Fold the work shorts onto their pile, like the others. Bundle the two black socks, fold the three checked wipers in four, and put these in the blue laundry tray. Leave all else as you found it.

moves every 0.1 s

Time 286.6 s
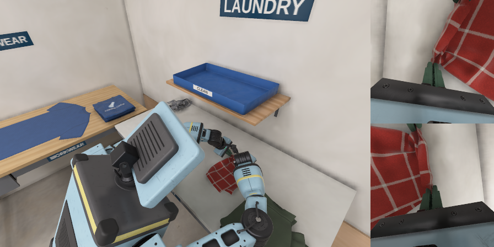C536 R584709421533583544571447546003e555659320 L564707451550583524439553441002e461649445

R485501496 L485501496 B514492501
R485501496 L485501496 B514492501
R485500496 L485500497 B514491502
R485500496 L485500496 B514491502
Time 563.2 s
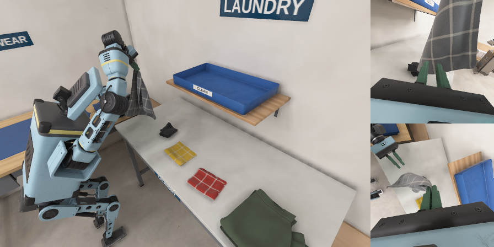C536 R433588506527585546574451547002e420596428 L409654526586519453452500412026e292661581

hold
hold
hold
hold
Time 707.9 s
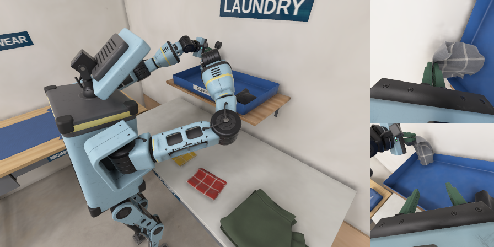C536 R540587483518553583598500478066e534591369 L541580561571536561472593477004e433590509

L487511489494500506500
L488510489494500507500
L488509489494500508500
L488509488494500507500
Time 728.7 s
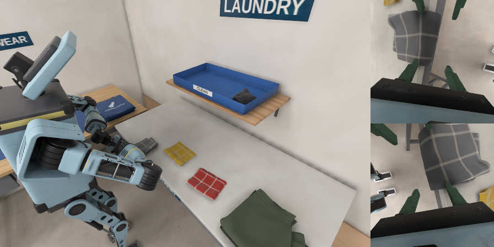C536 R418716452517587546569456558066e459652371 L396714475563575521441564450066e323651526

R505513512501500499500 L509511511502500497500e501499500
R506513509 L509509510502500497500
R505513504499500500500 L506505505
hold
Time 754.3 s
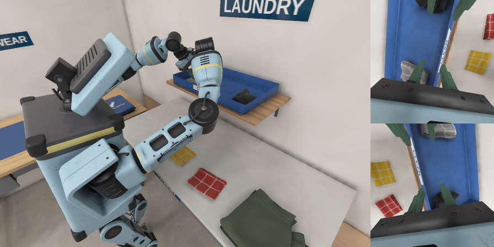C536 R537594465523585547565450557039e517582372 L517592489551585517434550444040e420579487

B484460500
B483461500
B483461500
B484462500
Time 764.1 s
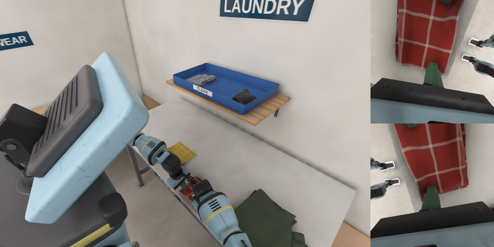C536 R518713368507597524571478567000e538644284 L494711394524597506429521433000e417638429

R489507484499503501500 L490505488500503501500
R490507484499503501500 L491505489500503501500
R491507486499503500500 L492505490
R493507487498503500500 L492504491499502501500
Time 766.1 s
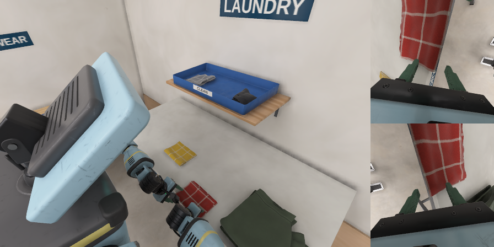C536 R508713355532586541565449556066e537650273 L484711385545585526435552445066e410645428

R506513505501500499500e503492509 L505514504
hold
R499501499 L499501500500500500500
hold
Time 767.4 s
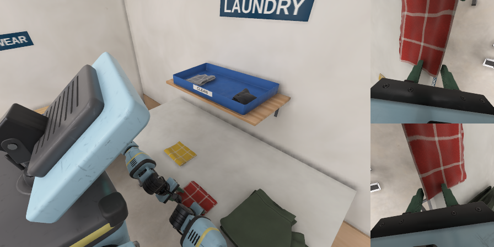C536 R511716357533585541565448556042e538648275 L487714387547584526435553445042e411646427

R499498498500500500488 L499498499500500500488
R498498498 L498498499e502497502
R498498498500500500490 L498498499500500500490
R497497497500500500490 L497497497500500500490
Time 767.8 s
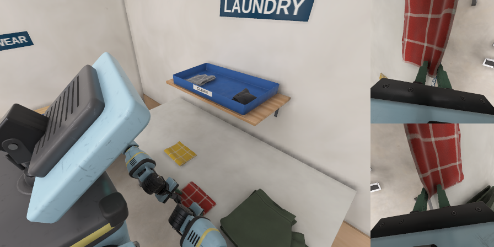C536 R511714356533585542565448556020e538648275 L486712386547584526435553445020e412645427

R496498495500500500497 L495498496500500501497
R497499497 L497499497
hold
L500500500
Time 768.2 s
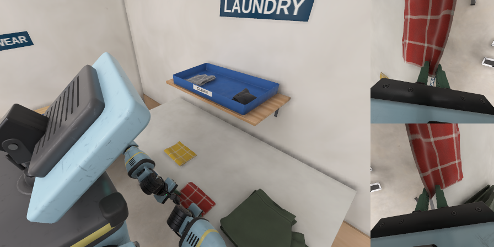C536 R509714355533585542565448555017e538648275 L485712385546585527435553445017e412645427

R500500500500500500491 L500500500500500500491
R500500500500500500491 L500500500500500500491
R499501499499500501495 L499501500500500500494
L499501500499500500495
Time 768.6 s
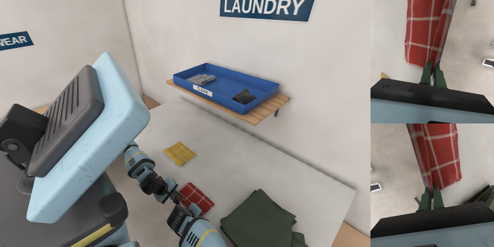C536 R509714355533585541565448556006e538648275 L485711385547584527435553445008e412645427

R501500500500500500500
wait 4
R500501500
hold
hold
R502493502 L501495501
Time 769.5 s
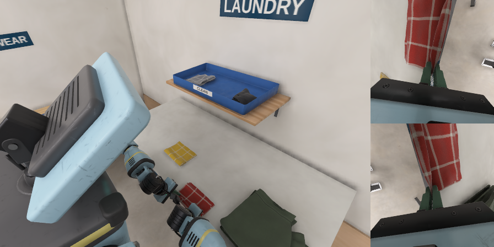C536 R509714355533585541565448556004e538648274 L485711385547584526435553445008e411645427

R505486504 L502489502
R507482506501500499500 L504485504
R507481506 L505484504
R507481506 L506482506
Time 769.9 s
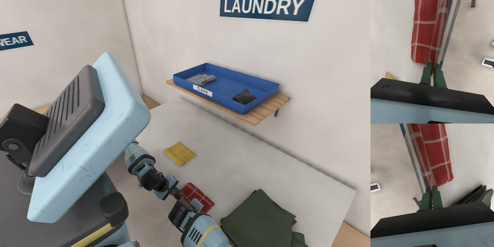C536 R512706357533584542564447555004e540644275 L487705386547585526435553445008e412642429

R508481507 L507481506
R509480508 L508481508
R509480508 L510480509
R510480509 L511480510
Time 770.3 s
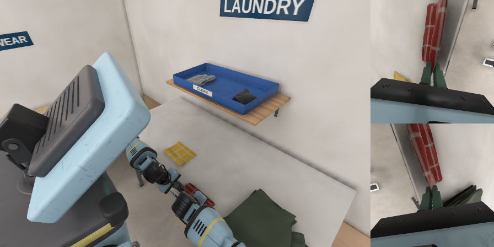C536 R516698360533584542564447555004e543640276 L490697390547585526435552445008e413637431

R511479510 L512480510501500500500
R512479511e506484505 L513480511e507484504
R513479511 L513479511
R512478511 L512478511
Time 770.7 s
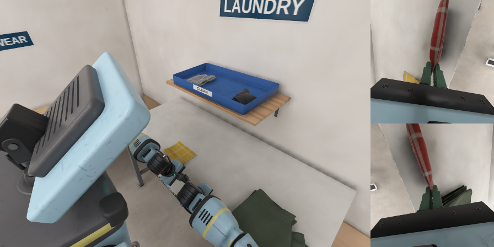C536 R521689365534584542564447555004e545633278 L496687394547584527435553445008e416631433

R511476510 L511476510
R510472508501500499500 L511472509
R509469507 L510470508501500499500
R508468506501500499500 L508468506
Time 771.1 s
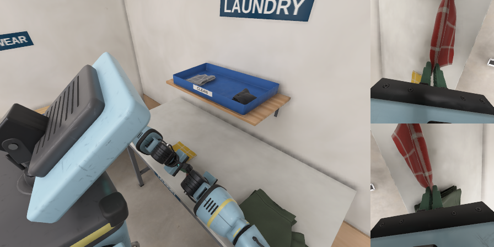C536 R526677369534584543564446555004e547627280 L501676398547584527436554445008e417625434

R507466505501500498500 L507466506502500498500
R507463504502500498500 L507464506503499498500
R506460505502500497500 L506461505503499498500e505477502
R506459504502501497500 L506459504503500498500e504475502
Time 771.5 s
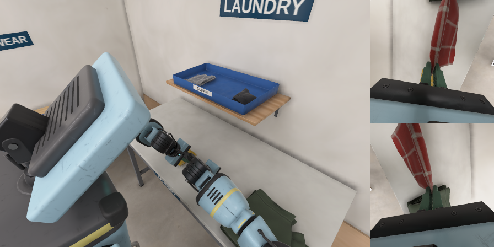C536 R529660371537582545562443553004e548619281 L504659400549582530438557447008e419616435

R505458504502501497500 L506457504503500497500e504477502
R505456503502500497500 L505457504503500497500
R505454503503500496500 L505455503503500497500
R504453503503500496500 L505453503503500497500
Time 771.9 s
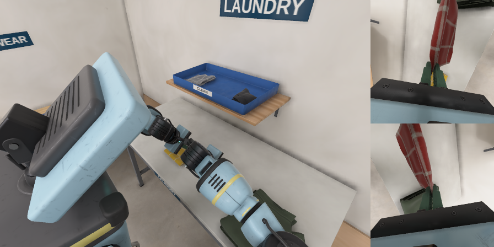C536 R532641373541578547559438551004e549609282 L506640402553578533441563449008e421606436

R504455503502500497500e499473503 L505455503503499498500
R505455503502501497500 L505456504503499498500
R505455503503501496500 L506455504503500497500
R504458503503500496500 L505457503503500497500
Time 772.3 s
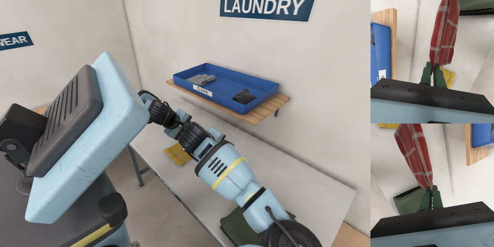C536 R534621374545574550557433548004e549598284 L508620403556574537443567452007e423596434

R504457503503500496500 L505457503503500497500
R505456503503500496500 L505457503503499496500e502475495
R505456503503500496500 L505456504504499496500
R504456502504501496500 L505456503504500497500
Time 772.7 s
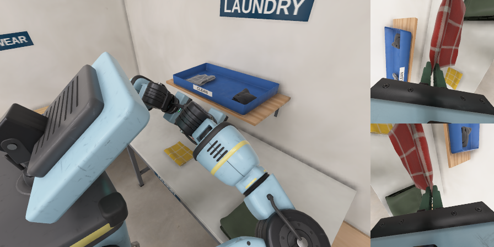C536 R536604375549570552553429546004e547588285 L510603404559570540447571454007e424586432

R504456502504501496500 L505456503504500497500
R504456503503500496500 L505456503504499496500
R504456503503500496500 L505456502503500496500
R504456502503500496500 L505456502503500496500
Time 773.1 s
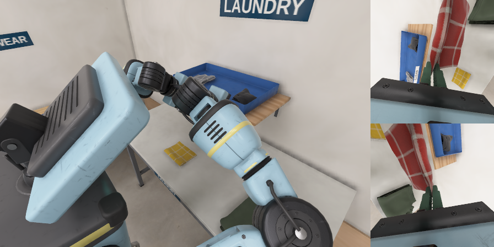C536 R538583376554564555549423542004e544579286 L513581406563564544451577458007e426577428

R504459502503500496500 L504459503504499496500
R502475501 L503475501
R501492500
R501500501
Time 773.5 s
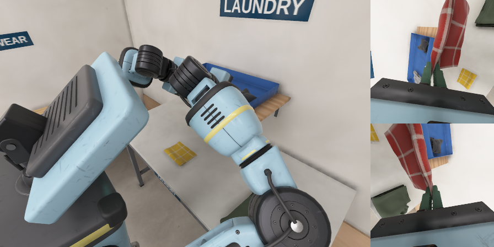C536 R539571377556561556546421540004e542573287 L514570406565560547454580461007e427572426

L500500501
hold
hold
hold
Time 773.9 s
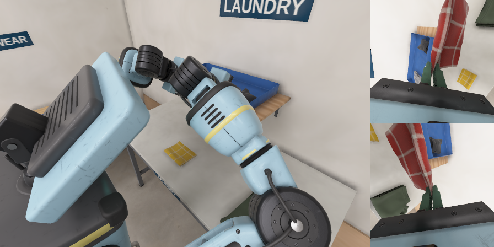C536 R539571377556561557546421540004e542573287 L514570406565560547454580461007e427572426

L500500500
hold
hold
hold
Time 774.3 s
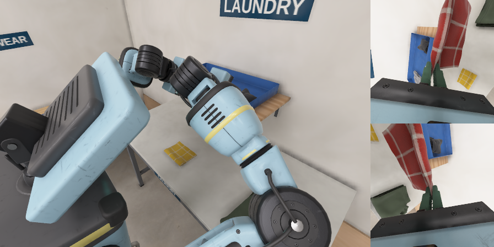C536 R539571377556561557546421540004e542573287 L514570406565560547454580461007e427572426

hold
hold
hold
hold
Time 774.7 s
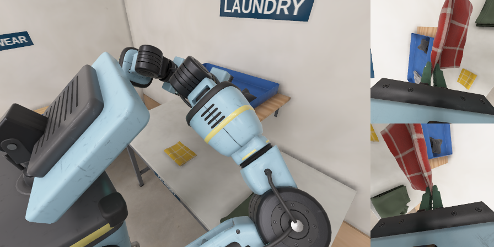C536 R539571377556561557546421540004e542573287 L514570406565560547454580461007e427571426

hold
hold
hold
hold
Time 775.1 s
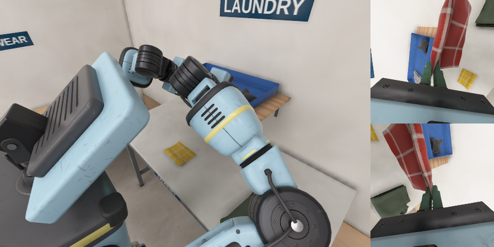C536 R539571377556561557546421540004e542573287 L514570406565560547454580461007e427571426

hold
hold
B502502500
B505506500
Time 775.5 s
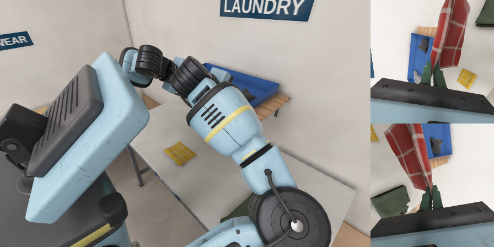C536 R539571377556561557546420540004e542573288 L514570406565560547454580461007e427572426

L500501501 B510512500
B514516500
B517521500
B520525500
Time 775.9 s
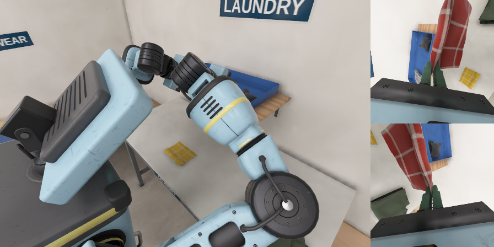C536 R539571386556561557546421540004e542573296 L514570415565560547454580461007e427572435

B523528500
B526530500
B528533500
B530535500
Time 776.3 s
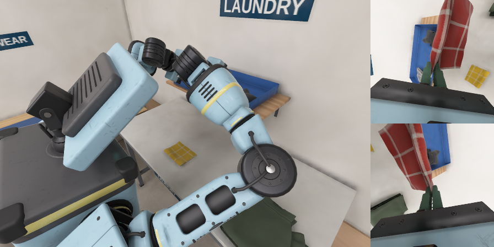C536 R539571403556561557546420540004e542573313 L514570432565560547454580461007e427572452

B531536500
B531537500
B530537500
B530536500
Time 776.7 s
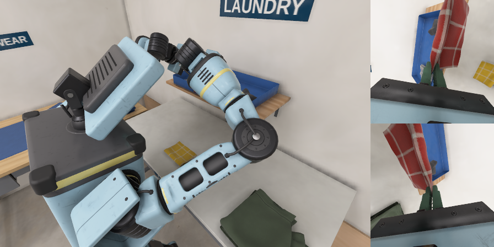C536 R539571425556561557546421540004e542573335 L514570454565560547454580461007e427572473

B529534500
R500500499501500500500 B527532500
B525529500
B522526500
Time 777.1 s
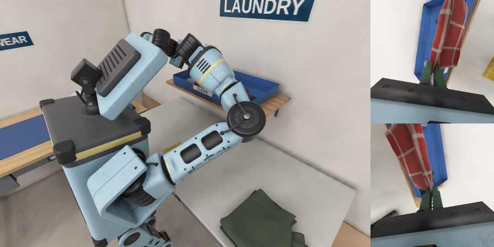C536 R540571443556560557546420539004e543573353 L514570473565560547454580461007e427572492

R500499499 B519523500
B516519500
B512514500
B508510500
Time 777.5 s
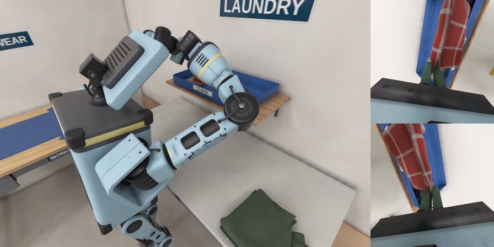C536 R540571455556560557546420539004e543573364 L514570484565560547454580461007e427572503

hold
hold
hold
hold
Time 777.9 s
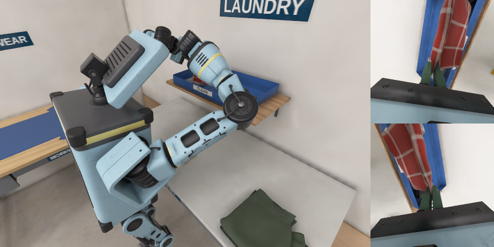C536 R539571455556560557546420539004e543573366 L514570485565560547454580461007e427572504

hold
hold
hold
hold
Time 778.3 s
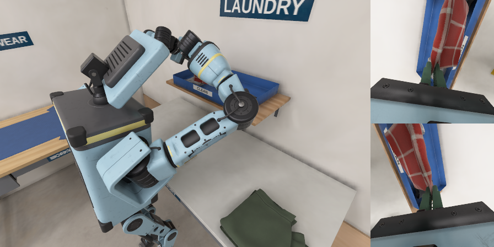C536 R540571456556560557546420539004e543573366 L514570485565560547454580461007e427572505

hold
hold
hold
hold
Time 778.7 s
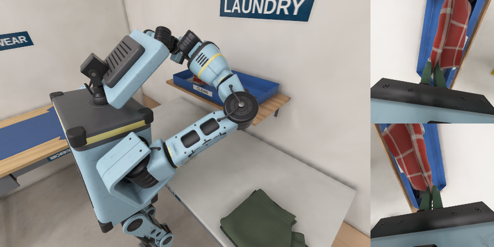C536 R540571456556560557546420539004e543573366 L514570485565560547454580461007e427572505

hold
hold
hold
hold
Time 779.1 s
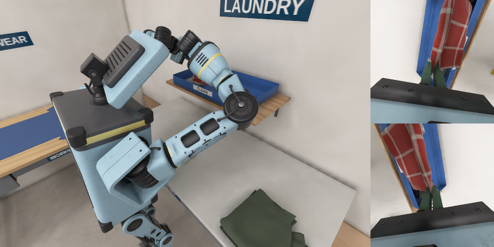C536 R540571456556560557546420539004e543573366 L514570485565560547454580461007e427572505

hold
hold
hold
R513500510501500499500 L513500510501500499500
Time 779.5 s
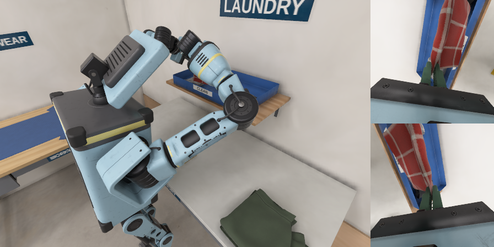C536 R540571456556560557546420539004e543573366 L514570485565560547454580461007e427572505

R526500521502500498500 L526500520502500498500
R531502526502500498500 L531503525502500498500
R531502526503499497500 L531502525502500497500
R529501524504499496500 L529501524502500497500
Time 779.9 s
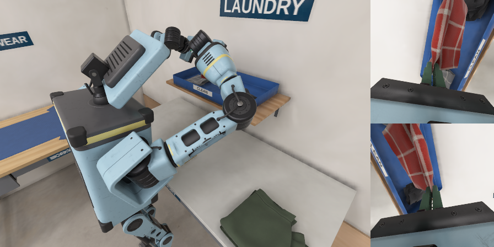C536 R552572466557557559543418538004e543576369 L527571495566557549457582463005e431574503

R528501524504499496500 L528501523503500496500
R529502525504500497500 L529502524503500496500
R530504526504500496500 L530504526503500496500
R531506527504500495500 L531505527504500495490e511506494
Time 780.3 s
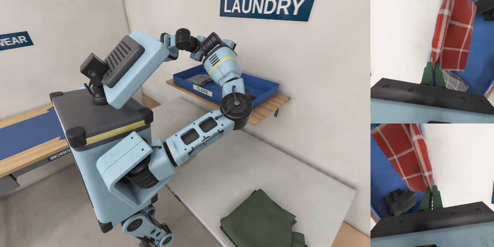C536 R565573476560551561539414534004e542579374 L540572505569552551461585466005e437577501

R531506528505500495500 L531506527504500495500e512506493
R530506527505499496500 L531507526504501495500e514508493
R529509526505499496500 L530510526504501495500e515510492
R527510524505500495500 L528510524505500495500
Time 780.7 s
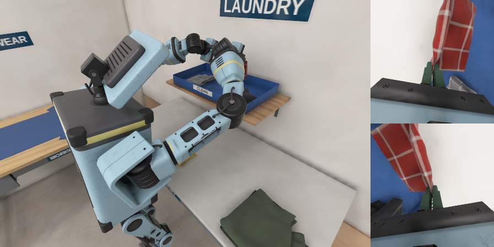C536 R579577487562544565533410529004e539583381 L553576517572544553466590471004e443581497

R524508522505500495500 L525508521505500495500
R521511519504500496500 L521511518504501495500
R518511516504500496500 L518511516503501495500
R515511514504499496500 L515511513503500496500
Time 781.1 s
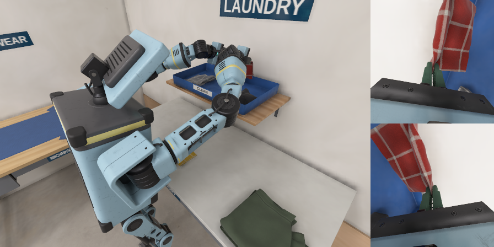C536 R588582495565536567527407524004e536586388 L563580525575536555472593476004e449585493

R514512512504499497500 L513512512503500496500
R512513510503500497500 L512514509503501496500
R509512508503500497500 L510513508503500497500
R504508505 L505508505502500498500
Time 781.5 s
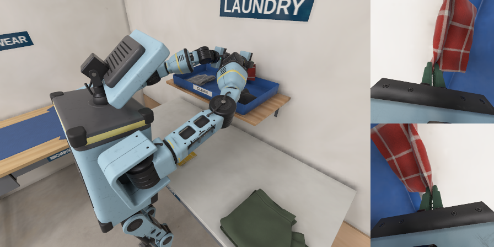C536 R594587500566530569523405520004e534590391 L568586529577530556477595480004e452589490

R502502501501500499500
hold
hold
hold
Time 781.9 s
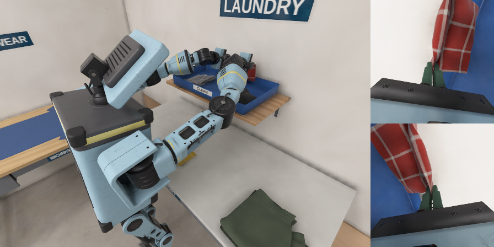C536 R594588500566529569522404519004e534590392 L569586529578529556478596481004e452590490

hold
hold
hold
hold
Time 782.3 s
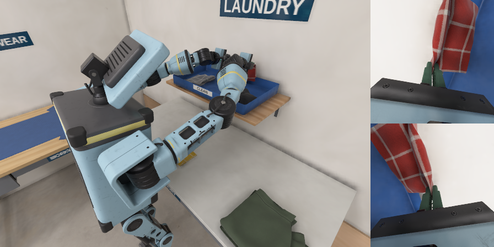C536 R594588500566529569522404519004e534591392 L569587529577529556478596481004e452590490

hold
hold
hold
hold
